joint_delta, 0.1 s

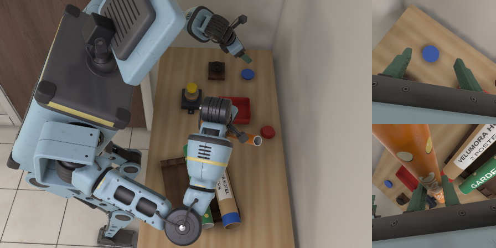R joints 105 29 -55 113 -102 100 -72, 490 -70 208, 21 30 -93, -47 -80 -37, 28. L joints 79 49 -37 117 -143 104 61, 571 344 151, 56 24 -79, 39 -92 -1, 79. Torso joints 362. Base. Camera 386 -738 1199, -2 57 -82, 100 4 0

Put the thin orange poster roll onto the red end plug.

R537449457438425464369498 L500500501500501500500500 B500500500
